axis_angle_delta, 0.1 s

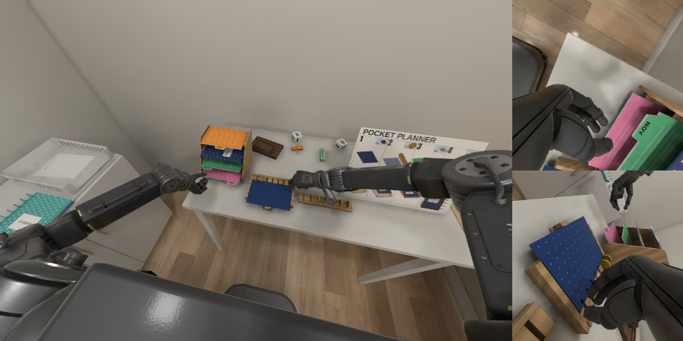R 552 -68 866, 36 12 -92, -3 99 12, 9, tips 12 29 105, 20 50 105, 5 50 105, -9 34 54, -18 33 49. L 495 309 900, 88 -32 -35, 33 -12 94, 14, tips 13 -26 104, 20 -53 105, 5 -53 105, -9 -34 55, -18 -33 50. Base. Camera 128 17 1467, 61 13 -78, 20 -98 0

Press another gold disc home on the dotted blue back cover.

right position: -1.3 -6.4 -0.5; rotation: -0.57 0.73 0.39 0.5; gripper: 0.8; thumb: 0.0 0.0 0.0; index: 0.0 0.0 0.0; middle: 0.0 0.0 0.0; ring: 0.0 0.0 0.0; little: 0.0 0.0 0.1
left position: 0.0 0.0 0.0; rotation: 0.79 0.40 0.46 0.1; gripper: 1.4; thumb: 0.0 0.0 0.0; index: 0.0 0.1 0.0; middle: 0.0 0.0 0.0; ring: 0.0 0.0 0.0; little: 0.0 0.0 0.0
base: 0.0 0.0 0.0
